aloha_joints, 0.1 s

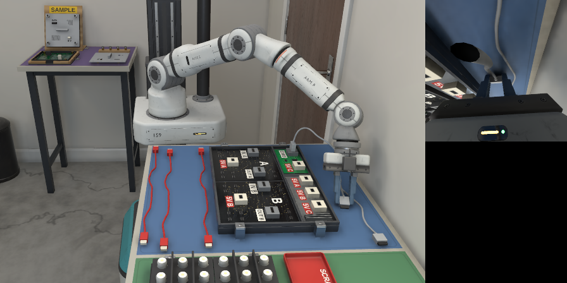R joints -41 60 57 -29 50 -109, 695 446 835, 45 -10 -89, 22 98 0, 25. Torso joints 430. Base. Camera 1584 -26 1460, -89 12 -44, 12 99 2
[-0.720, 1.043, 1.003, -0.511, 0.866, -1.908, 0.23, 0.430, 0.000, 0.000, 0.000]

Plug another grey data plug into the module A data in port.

[-0.719, 1.038, 1.006, -0.509, 0.869, -1.911, 0.00, 0.430, 0.000, 0.000, 0.000]
